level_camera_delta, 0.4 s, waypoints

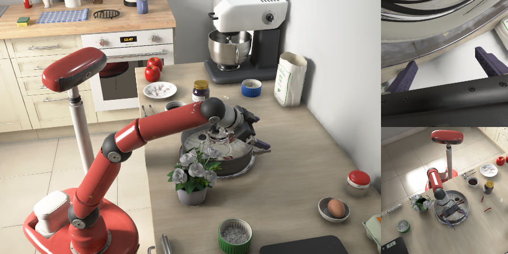R 230 715 981, 75 59 29, -17 -25 95, 110. Camera 1706, -1 58 82, 100 1 0

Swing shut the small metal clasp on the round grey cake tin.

R511528506488489505500
